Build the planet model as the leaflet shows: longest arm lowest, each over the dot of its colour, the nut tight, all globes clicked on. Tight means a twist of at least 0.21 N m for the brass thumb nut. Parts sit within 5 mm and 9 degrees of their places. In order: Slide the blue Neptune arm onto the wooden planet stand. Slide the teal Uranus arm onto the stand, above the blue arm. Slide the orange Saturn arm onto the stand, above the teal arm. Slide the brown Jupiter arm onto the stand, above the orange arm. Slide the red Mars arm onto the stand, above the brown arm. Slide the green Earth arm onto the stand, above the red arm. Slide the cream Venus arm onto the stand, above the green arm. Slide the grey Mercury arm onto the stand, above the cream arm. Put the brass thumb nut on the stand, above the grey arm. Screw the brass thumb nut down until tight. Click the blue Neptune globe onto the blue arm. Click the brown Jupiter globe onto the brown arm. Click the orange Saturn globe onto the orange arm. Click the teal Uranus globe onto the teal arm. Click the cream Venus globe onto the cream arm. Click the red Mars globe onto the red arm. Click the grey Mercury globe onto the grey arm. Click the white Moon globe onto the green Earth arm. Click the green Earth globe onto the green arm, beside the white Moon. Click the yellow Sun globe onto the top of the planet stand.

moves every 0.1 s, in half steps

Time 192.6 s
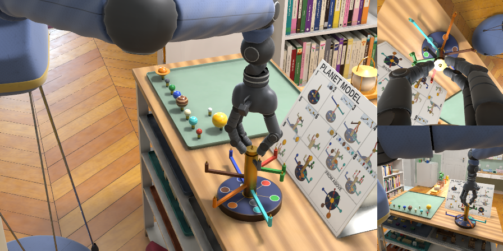C532 R535718573500600500418500557022t500475677i515519677m485519678e475598490

R496496502500594500500e497512495
R496498502500594500500
R497496504500596500500e498506496
R497496504500596500500
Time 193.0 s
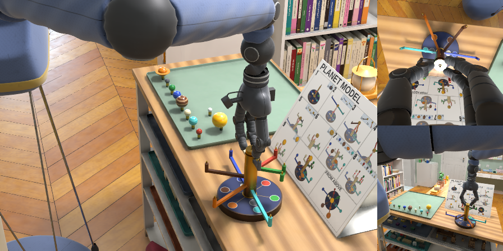C532 R535718573500600500476500597022t500475677i515519677m485519678e475600489

R497496504500596500500
R499496503500596500500e497510495
R497498504500596500500
R497496504499594498500
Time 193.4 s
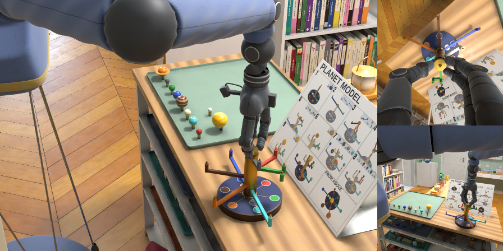C532 R535718573500600500546500589022t500475677i515519677m485518678e475602489

R499496503499596498500e498510496
R498496501500596500500
R496496502500596500500
R497496504499594498500e498510496
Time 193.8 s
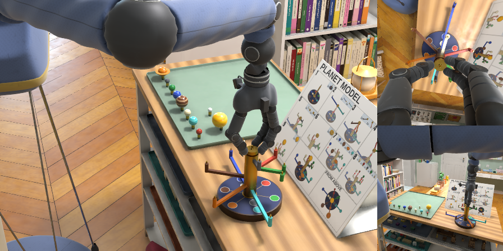C532 R535718573500600500593501536022t500475677i515519677m485519678e475604489

R497496504499596498500
R497496504502590499500e496508497
R498496501502558499500
R498496501500524500500
